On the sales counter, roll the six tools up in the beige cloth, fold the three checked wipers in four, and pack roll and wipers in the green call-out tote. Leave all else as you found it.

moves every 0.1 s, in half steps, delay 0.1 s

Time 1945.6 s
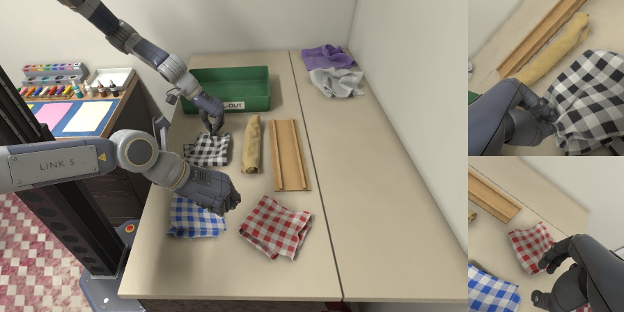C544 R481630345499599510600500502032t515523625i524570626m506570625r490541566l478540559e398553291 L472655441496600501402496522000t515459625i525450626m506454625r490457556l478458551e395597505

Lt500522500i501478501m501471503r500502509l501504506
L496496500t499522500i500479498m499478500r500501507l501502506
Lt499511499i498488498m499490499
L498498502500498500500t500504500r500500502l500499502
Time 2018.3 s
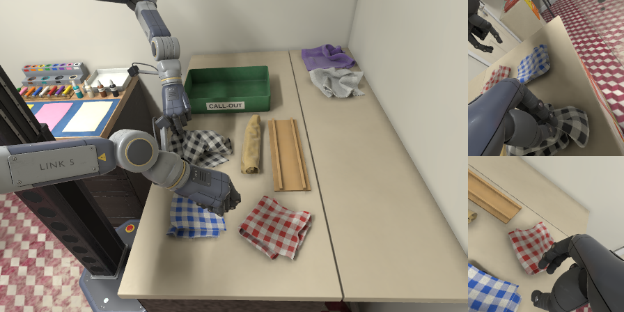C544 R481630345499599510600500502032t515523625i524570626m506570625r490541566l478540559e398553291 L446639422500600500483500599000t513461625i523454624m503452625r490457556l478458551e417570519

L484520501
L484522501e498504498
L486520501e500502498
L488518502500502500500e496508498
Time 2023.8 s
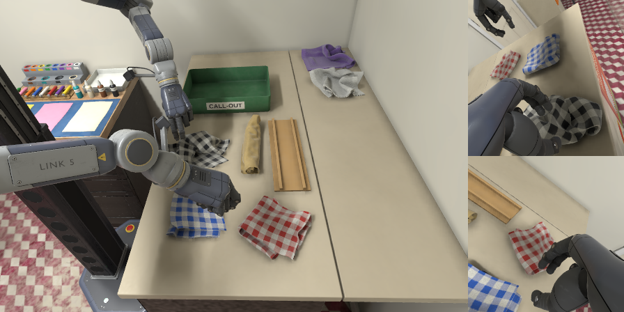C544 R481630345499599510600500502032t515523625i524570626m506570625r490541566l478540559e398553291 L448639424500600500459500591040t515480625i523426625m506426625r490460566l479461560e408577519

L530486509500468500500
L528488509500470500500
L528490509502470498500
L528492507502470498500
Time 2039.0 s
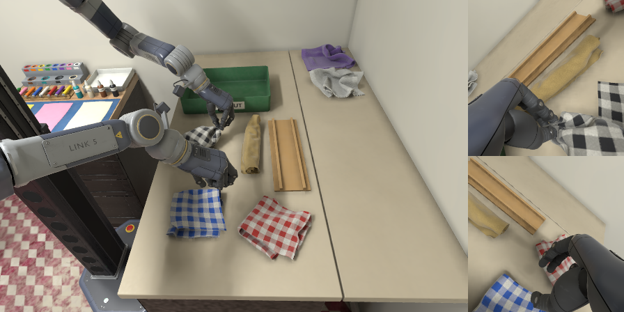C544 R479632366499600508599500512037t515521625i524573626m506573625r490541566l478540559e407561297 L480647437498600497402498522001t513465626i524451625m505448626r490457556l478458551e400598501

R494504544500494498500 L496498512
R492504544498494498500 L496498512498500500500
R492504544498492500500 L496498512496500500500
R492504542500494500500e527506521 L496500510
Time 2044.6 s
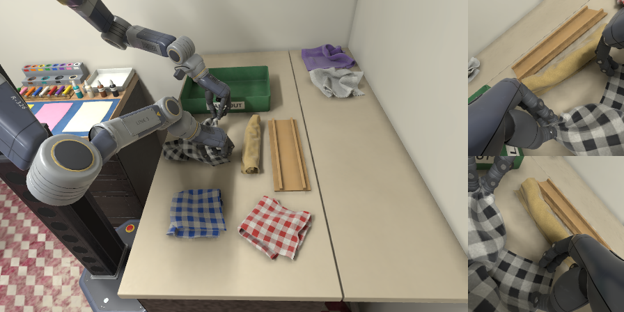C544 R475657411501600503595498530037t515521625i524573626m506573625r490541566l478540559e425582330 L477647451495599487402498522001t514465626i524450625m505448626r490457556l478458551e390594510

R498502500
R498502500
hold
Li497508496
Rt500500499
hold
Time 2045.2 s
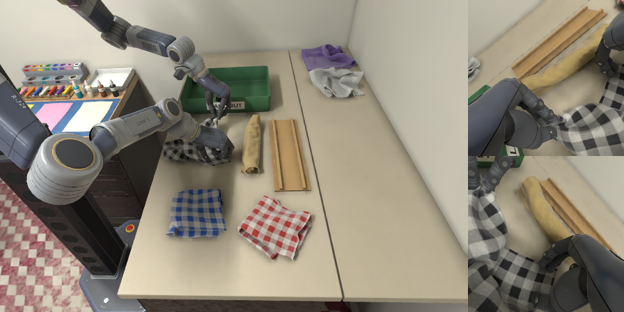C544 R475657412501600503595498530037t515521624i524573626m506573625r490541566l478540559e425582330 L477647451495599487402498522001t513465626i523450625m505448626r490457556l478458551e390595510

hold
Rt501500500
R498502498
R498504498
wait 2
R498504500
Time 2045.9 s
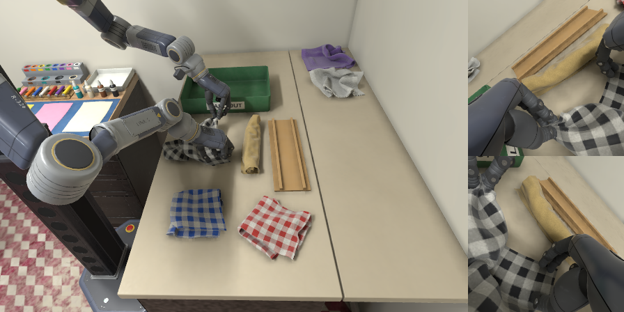C544 R475657412501600503595498530037t515521624i524573626m506573625r490541566l478540559e425582330 L477647451495599487402498522001t513465626i523450625m505448626r490457556l478458551e390595510

hold
Rt501500501
hold
hold
R498506498500502498500
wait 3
R498506500500500500500
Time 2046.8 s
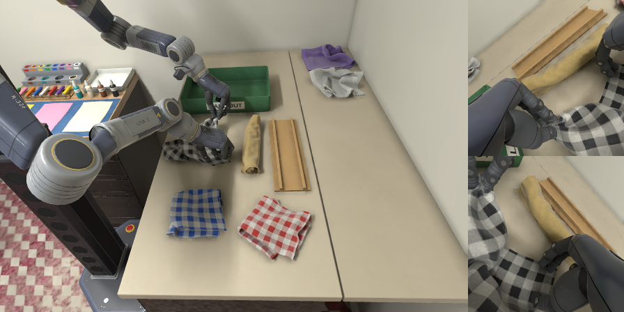C544 R475657412501600503596498530037t515521625i524573626m506573625r490541566l478540559e425583331 L477647451495599487402498522001t513465626i523450625m505448626r490457556l478458551e390595510

hold
R498504500500500500500
R498504498498500502500
hold
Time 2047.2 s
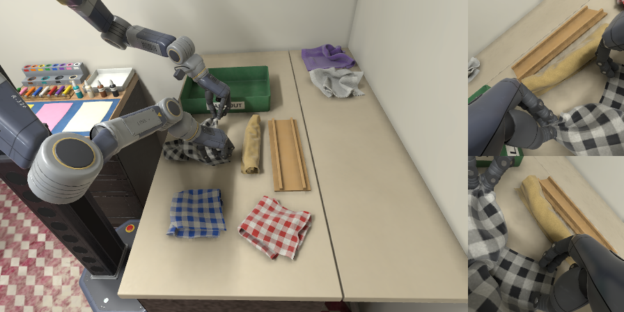C544 R475657412500600503596499530037t515521625i524573626m506573625r490541566l478540559e425582331 L477647451495599487402498522001t513465626i523450625m505448626r490457556l478458551e390595510

R498502500500500500500t501499500
R498504500
R498504500500500502500
hold
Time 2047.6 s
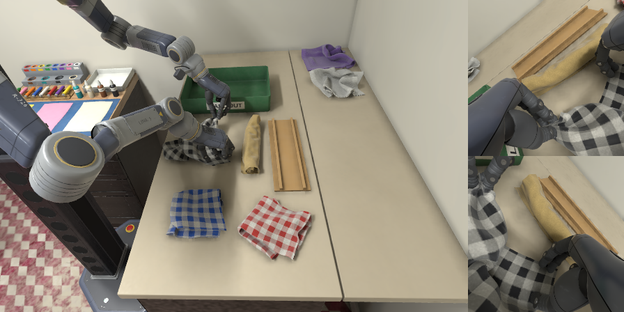C544 R476657412499600502595501530037t515521625i524573626m506572625r490541566l478540559e426582331 L477647451495599487402498522001t513465626i523450625m505448626r490457556l478458551e390595510

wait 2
Rt500505500i500494500m500496500
hold
Rt500506500m500495500
Rt500505500i500494500m500496500
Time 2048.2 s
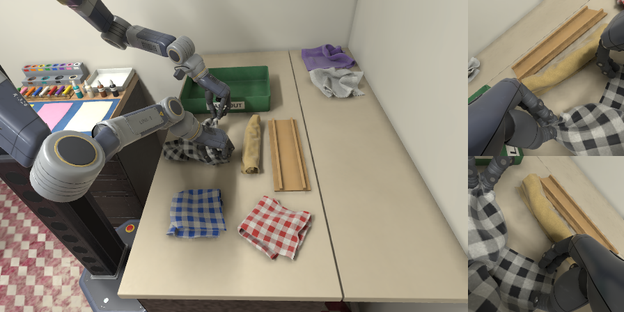C544 R475657412498600502595501530030t515523625i524568626m506569625r490541566l478540559e426582331 L477647451495599487402498522001t513465626i523450625m505448626r490457556l478458551e390595510

R498504498t500505500i500494500m500496500
Rt500505500i500494500m500496500
Rt500506500i500494500m500496501
Rt500506500i500494500m500496501
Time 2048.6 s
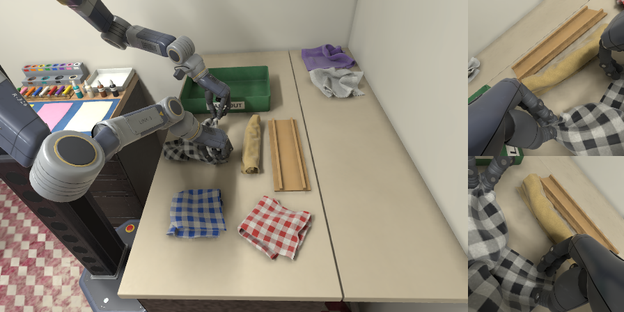C544 R475657412498600502595501530022t515527625i524562626m506565625r490541566l478540559e426582331 L477647451495599487402498522001t513465626i523450625m505448626r490457556l478458551e390595510

Rt500506500i500494500m500495500
Rt500506500i500494500m500495500
Rt500506500i500494500m500495500
Rt500506499i499493499m500495500
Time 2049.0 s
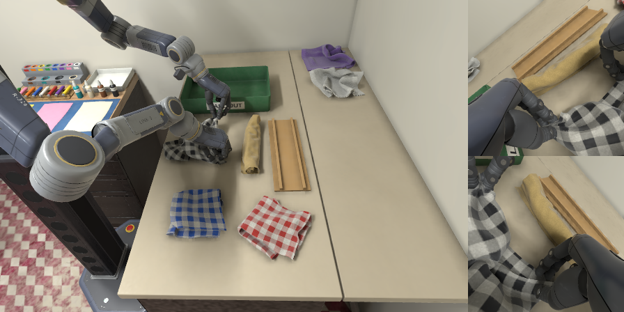C544 R475657412498600502595501530008t515534625i524555626m506558625r490541566l478540559e426582331 L477647451495599487402498522001t513465626i523450625m505448626r490457556l478458551e390595510

Rt500507500i499493499m500495500
Rt500507500m500495500
Rt500502500i500496499m500495500
Rt500501499m500494500
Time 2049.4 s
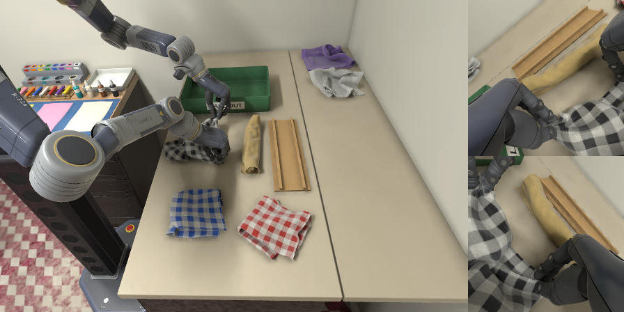C544 R475657412498600502595501530001t515536626i524550626m506554626r490541566l478540559e426582331 L477647451495599487402498522001t513465626i523450625m505448626r490457556l478458551e390595510

Rm500493499
R498504498t501513496i498496498m500496497
Rt501521494i497494498m499495496r500500497l501500498
Rt502526492i497492497m499493495
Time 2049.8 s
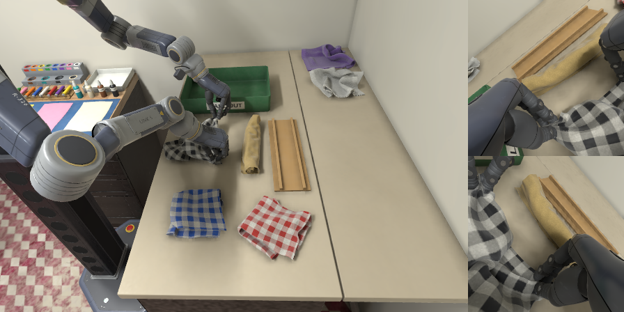C544 R476657412498600502595501530000t515535626i524548625m506550626r490541566l478540559e426582331 L477647451495599487402498522001t513465626i523450625m505448626r490457556l478458551e390595510

Rl501500497
Ri497490496r500500497
Rl500500498
Rm499491495r500500497l500500498
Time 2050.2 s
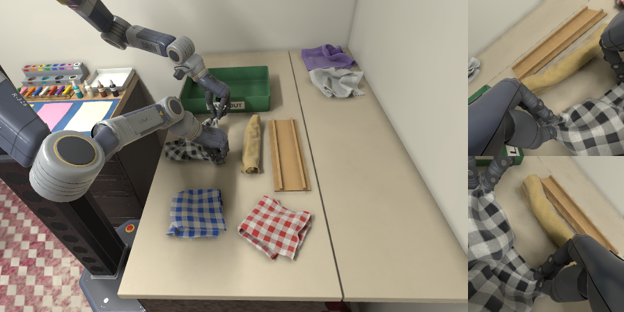C544 R475657412498600502595501530000t514539625i525549625m506551626r490540562l479540556e426582331 L477647451495599487402498522001t513465626i523450625m505448626r490457556l478458551e390595510

Rr500500497l500500498
Rl500501498
Rr500501497l500501498
Rl500501498
Rl500501498
Rr499501499
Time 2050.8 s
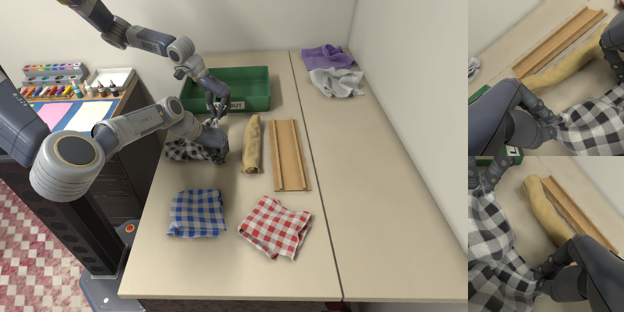C544 R475657412498600502595501530000t514539625i525549625m505551626r491541557l479541552e426582331 L477647451495599487402498522001t513465626i523450625m505448626r490457556l478458551e390595510

Rl500501499
Rr499501499
Rr500501499
R498502498
hold
Rr500501500
R500504498
hold
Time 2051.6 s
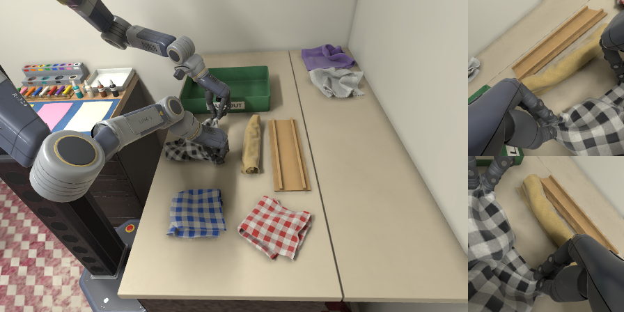C544 R475657412498600502595501530000t514539625i525549625m505551626r490543556l478542551e426582331 L477647451495599487402498522001t513465626i523450625m505448626r490457556l478458551e390595510

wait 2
R498500498
hold
R498498496
R498496496
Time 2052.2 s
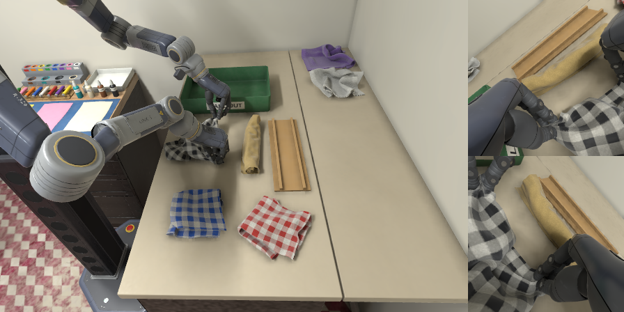C544 R475657412498600502595501530000t514540625i525549625m505551626r490543556l478542551e426582331 L477647451495599487402498522001t513465626i523450625m505448626r490457556l478458551e390595510

R498494498500502500500t503521492
R498492498
R498490500
R498490498
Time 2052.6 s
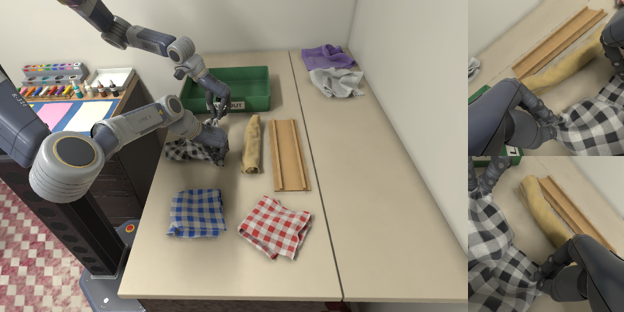C544 R475656411498600502596502529000t514540625i525548625m505551626r490543556l478542551e426581331 L477647451495599487402498522001t513465626i523450625m505448626r490457556l478458551e390595510

R498490498
R498490498
R498490498502502500500
R498490496
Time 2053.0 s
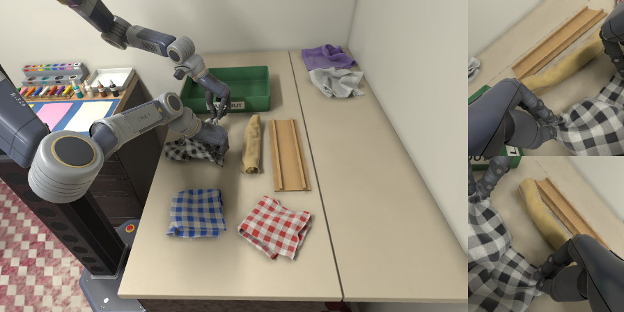C544 R475653411498600503596501528000t514540625i525548625m505551626r490543556l478542551e426581330 L477647451495599487402498522001t513465626i523450625m505448626r490457556l478458551e390595510

R496490494500504500500
R496490494500504500500
R496490492502504500500
R498488490502506500500
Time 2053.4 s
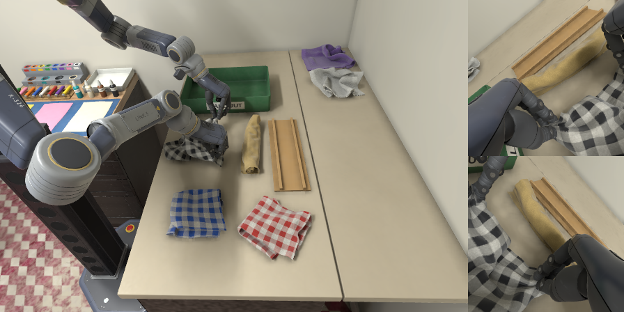C544 R475651410498600503597501526000t514540625i525548625m505551626r490543556l478542551e425581328 L477647451495599487402498522001t513465626i523450625m505448626r490457556l478458551e390595510

R498488490502508500500
R496488490502506500500
R496488490502506500500
R498488490502506500500
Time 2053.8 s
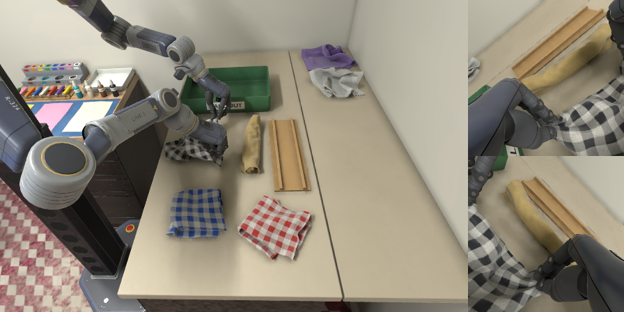C544 R475649408498600505598501521000t514540625i525548625m505551626r490543556l478542551e424581327 L477647451495599487402498522001t513465626i523450625m505448626r490457556l478458551e390595510

R498488490502506500500e500494492
R496490490502506500500
R496492492
R498494496500502500500
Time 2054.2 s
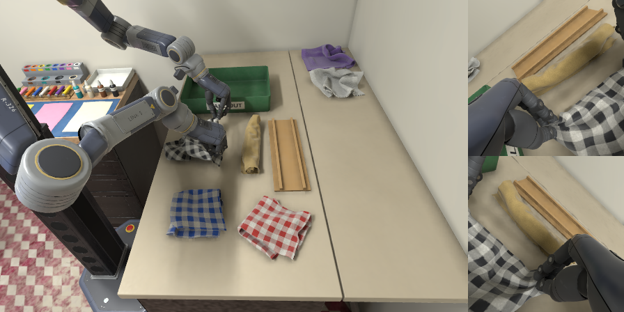C544 R475647406498600506599501517000t514540625i525548625m505551626r490543556l478542551e423580325 L477647451495599487402498522001t513465626i523450625m505448626r490457556l478458551e390595510

hold
hold
hold
R496496498 L496496500
R496492496 L496492498
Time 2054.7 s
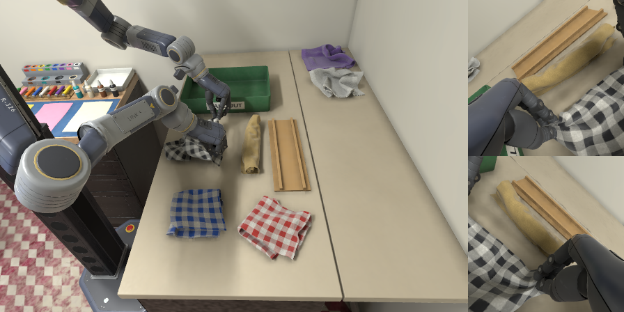C544 R475646406498600506599501516000t514540625i525548625m505551626r490543556l478542551e423580325 L477647451495599487402498522001t513465626i523450625m505448626r490457556l478458551e390595510

R496484496500502500500 L496484498500498500500
R496478494 L496478500502498498500
R494474492502502502500 L494474500502498498500
R494472494502504502500 L494470498502496500500
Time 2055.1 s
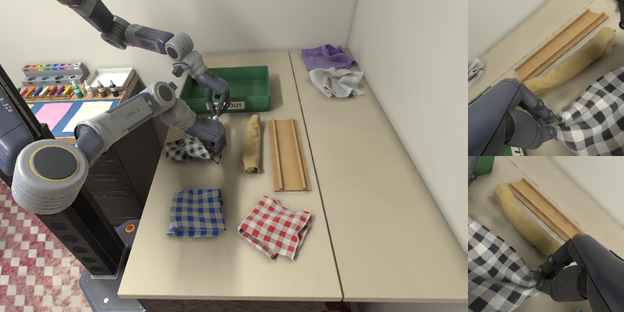C544 R475643405498600506599501515000t514540625i525548625m505551626r490543556l478542551e423580324 L477643451496599488402499521001t513465626i523450625m505448626r490457556l478458551e389595510

R494470494 L494468500
R494470494500502500500e504486490 L494468500502498500500
R494470492500504500500e504484490 L494468500504498500500
R492470494e502490492 L494468498504498500500
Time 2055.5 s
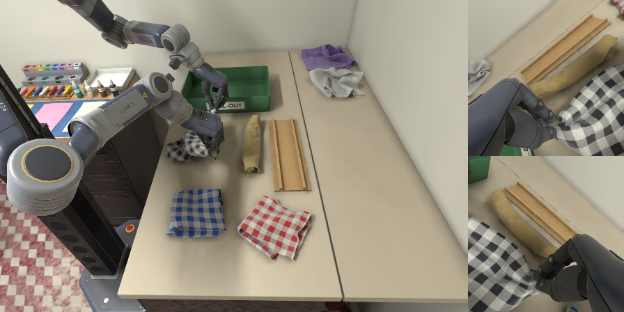C544 R474636403497600507599502513000t514540625i525548625m505551626r490543556l478542551e423577322 L476637451496599489402498518001t513465626i523450625m505448626r490457556l478458551e390594511

R492470494502502500500e502490492 L494468498502496498500
R494468492502504500500 L494468498
R494468492 L492468500502498500500
R492468496500502500500 L492468500502498500500
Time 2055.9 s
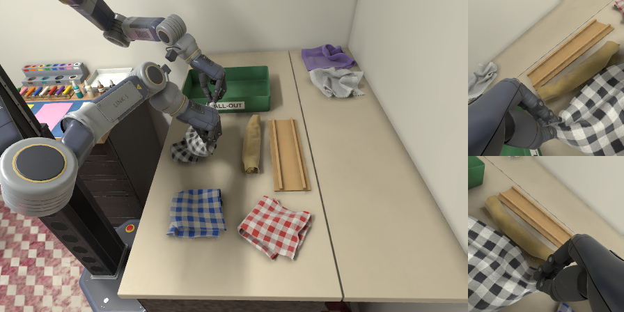C544 R473629402497600509599502510000t514540625i525548625m505551626r490543556l478542551e423575319 L475629451497599490401499516001t513465626i523450625m505448626r490457556l478458551e391593511

R490468496500504500500 L492468500502498500500
R490466498 L490466500502498500500
R490466498498502500500 L490464500
R488466498498502500500e512482498 L490466500e514488509
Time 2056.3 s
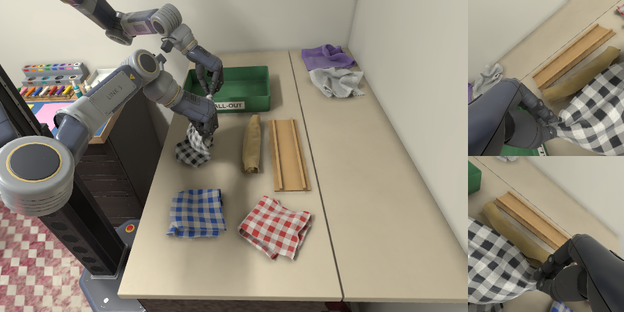C544 R471622401497600508600502508000t514540625i525548625m505551626r490543556l478542551e424573318 L473622451497600492401499514001t513465626i523450625m505448626r490457556l478458551e393592512

R488464498 L488466500502498500500e514488509
R490464498498502500500 L488464500502498498500e514490507
R490466498 L490464500e514490507
R488466498500504500500 L490466500e516490505
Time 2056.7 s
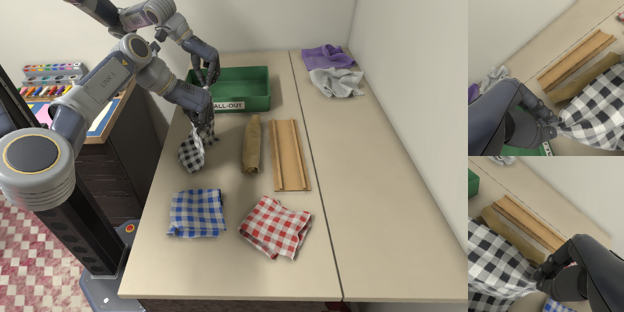C544 R469614401498600507600502506000t514540625i525548625m505551626r490543556l478542551e426570318 L471615451498600493401499513001t513465626i523450625m505448626r490457556l478458551e396590514

R490464498 L488466500502498500500e516490505
R490464498498502498500 L488466500e518488505
R488466498498502498500 L490464500e518488505
R488466498498502500500 L490464500500498500500e518488505
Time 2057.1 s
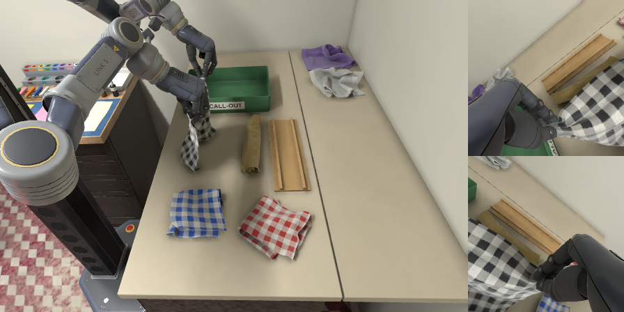C544 R467606400499600507600501504000t514540625i525548625m505551626r490543556l478542551e428566318 L469606452498600493401499512001t513465626i523450626m505448626r490457556l478458551e400587515

R490466498 L488466500e520486505
R490466498500502500500 L488466500502498498500
R488464498500504500500 L488464500
R488466498 L490466498
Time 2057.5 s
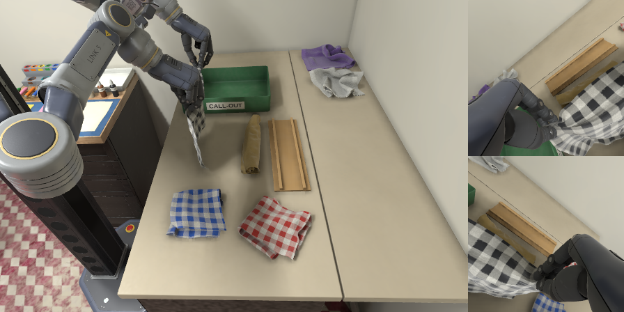C544 R465598400499600506600501502000t514540625i525548625m505551626r490543556l478542551e431563319 L467598452499600494401500511001t513465626i523450626m505448626r490457556l478458551e404584516

R490470498498502500500 L490470500500498500500
R492474498 L490474500
R492482500 L494482500502500500500
R494488500 L496488500
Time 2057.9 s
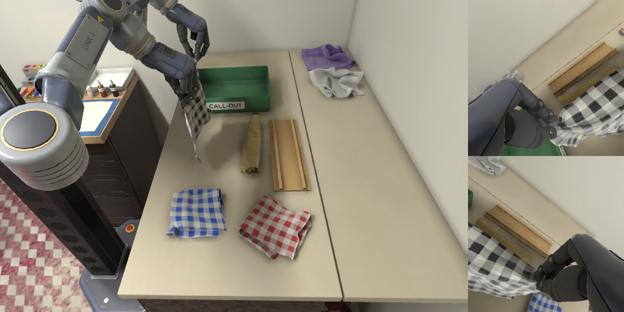C544 R464593400499600505600501501000t514540625i525548625m505551626r490543556l478542551e432562320 L466593452500600494401500510001t513465626i523450626m505448626r490457556l478458551e406582517

hold
hold
hold
R498498498500502498500
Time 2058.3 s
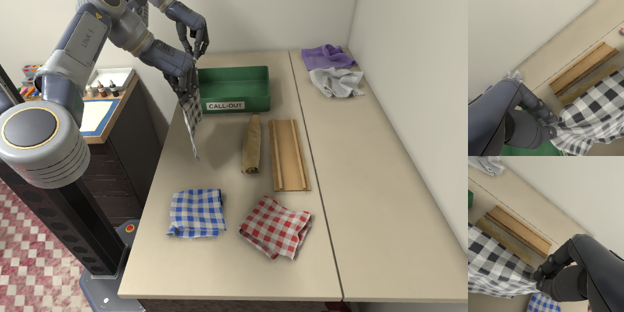C544 R464592400499600505600501501000t514540625i525548625m505551626r490543556l478542551e432561320 L466592452499600495401500510001t513465626i523450626m505448626r490457556l478458551e408581517

hold
R498500500500500500500
hold
hold
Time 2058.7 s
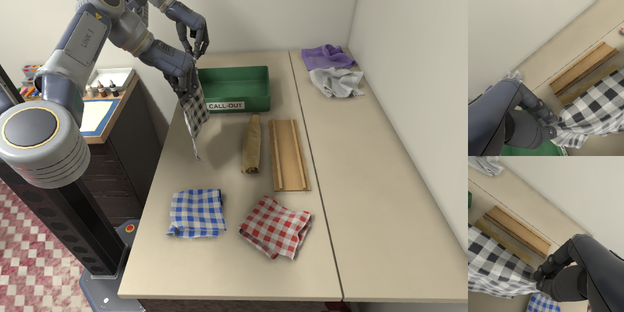C544 R464592400500600505600500500000t514540625i525548625m505551626r490543556l478542551e433561321 L466592452499600495401500510001t513465626i523450626m505448626r490457556l478458551e408581517

L496498498
hold
hold
L498498500
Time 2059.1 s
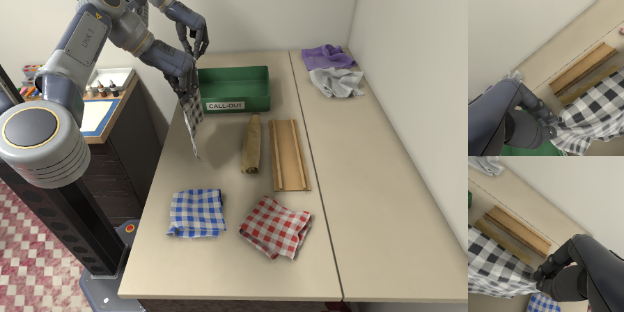C544 R464592400500600505600500500000t514540625i525548625m505551626r490543556l478542551e433561321 L466592452499600495401500510001t513465626i523450626m505448626r490457556l478458551e408581517

hold
hold
hold
hold
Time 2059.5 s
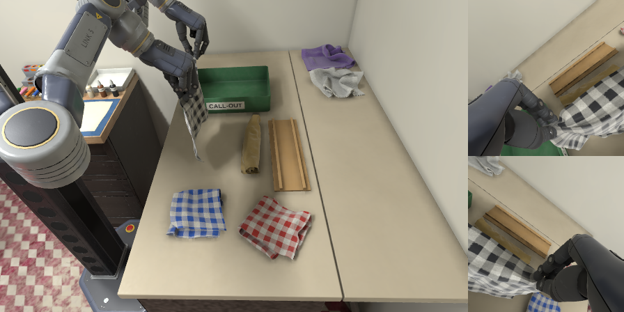C544 R464592400500600505600500500000t514540625i525548625m505551626r490543556l478542551e433561321 L466592452499600495401500510001t513465626i523450626m505448626r490457556l478458551e408581517

hold
hold
hold
hold
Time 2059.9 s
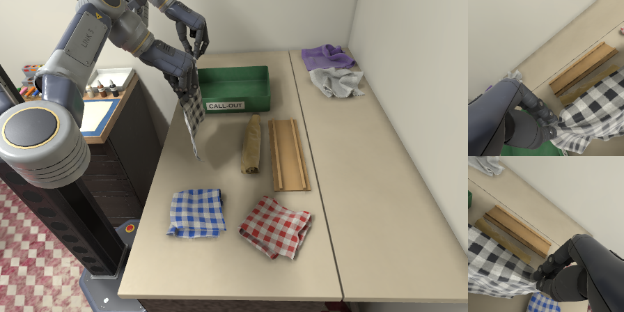C544 R464592400500600505600500500000t514540625i525548625m505551626r490543556l478542551e433561321 L466592452499600495401500510001t513465626i523450626m505448626r490457556l478458551e408581517

hold
hold
hold
hold
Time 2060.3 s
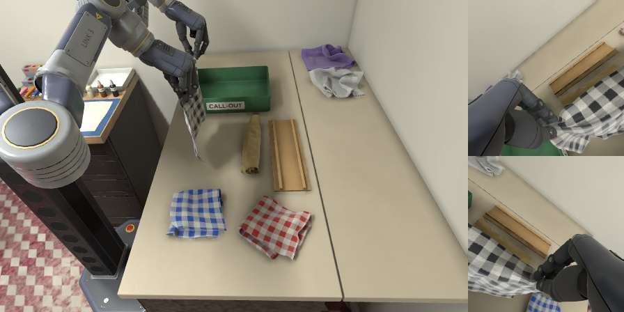C544 R464592400500600505600500500000t514540625i525548625m505551626r490543556l478542551e433561321 L466592452499600495401500510001t513465626i523450626m505448626r490457556l478458551e408581517

hold
hold
hold
hold
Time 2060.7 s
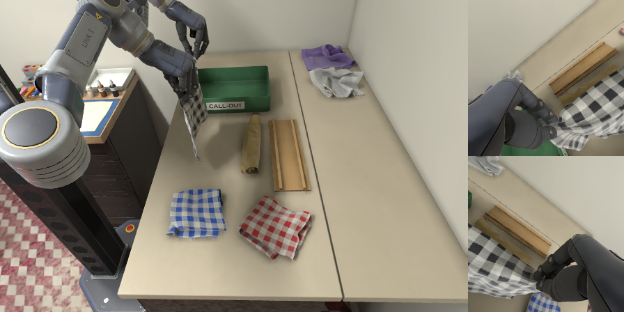C544 R464592400500600505600500500000t514540625i525548625m505551626r490543556l478542551e433561321 L466592452499600495401500510001t513465626i523450626m505448626r490457556l478458551e408581517

hold
hold
hold
R500500498 L500500498
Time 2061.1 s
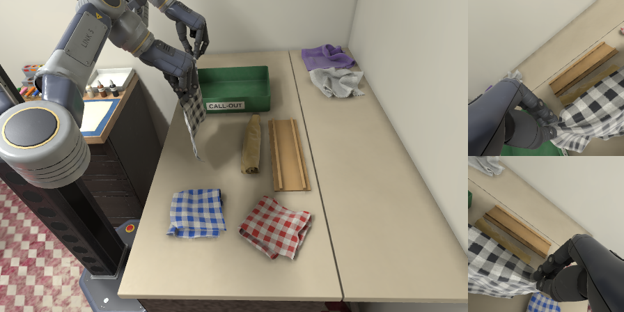C544 R464592400500600505600500500000t514540625i525548625m505551626r490543556l478542551e433561321 L466592452499600495401500510001t513465626i523450626m505448626r490457556l478458551e408581517

R504502498 L506502498
R510504498 L512504498
R518506497 L516506499
R524508497e500494496 L522508499
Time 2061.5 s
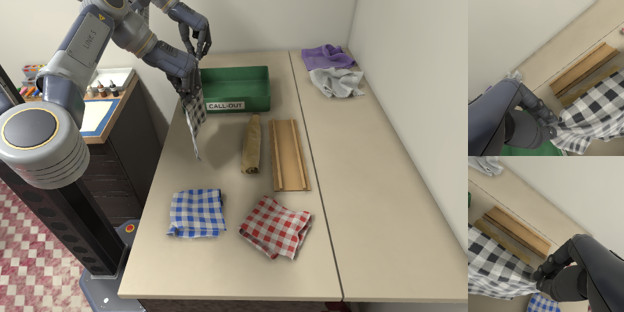C544 R466593399500600505600500500000t514540625i525548625m505551626r490543556l478542551e432561320 L468593451499600495401500510001t513465626i523450626m505448626r490457556l478458551e408581516

R526508497 L526508497
R526508497 L526508497
R526510497500500498500 L526510499500498498500e510494498
R524510497 L526510499
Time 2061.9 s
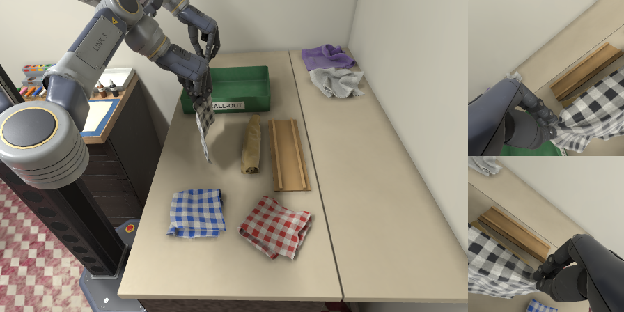C544 R472595399500600505600500500000t514540625i525548625m505551626r490543556l478542551e432561320 L474595451499600495401500510001t513465626i523450626m505448626r490457556l478458551e410581515

R524508497 L526508497
R526508497 L526508497
R528510499 L526510499
R526510499 L526510499
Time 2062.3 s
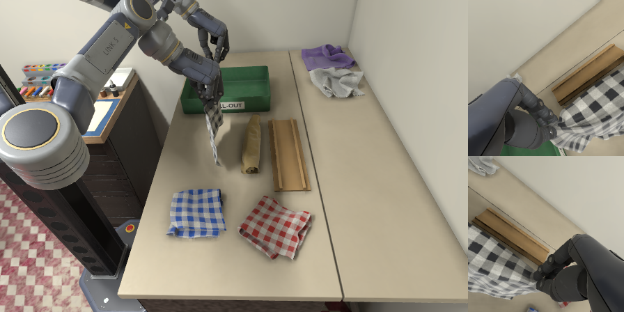C544 R479598398500600505600500500000t514540625i525548625m505551626r490543556l478542551e432561320 L481598451500600495400500510001t513465626i523450626m505448626r490457556l478458551e413580514

R522510497 L524508499
R516510497 L518510499
R510512498 L510512498
R502514500e498502498 L502514498
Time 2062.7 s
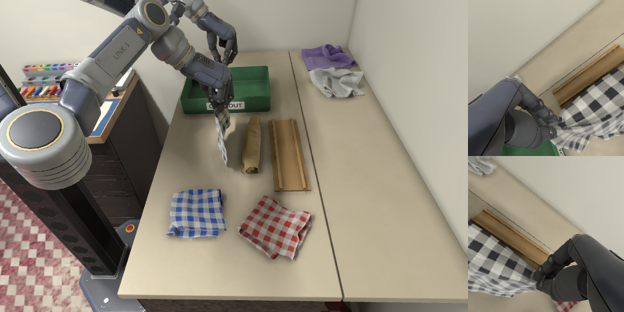C544 R484600398500600505600500500000t514540625i525548625m505551626r490543556l478542551e432562321 L486600451500600495400500509001t513465626i523450626m505448626r490457556l478458551e415580513

R496516500e498502498 L496516498
R494516498500502498500 L492518500
R490518500 L490516500
R488518500 L488516500
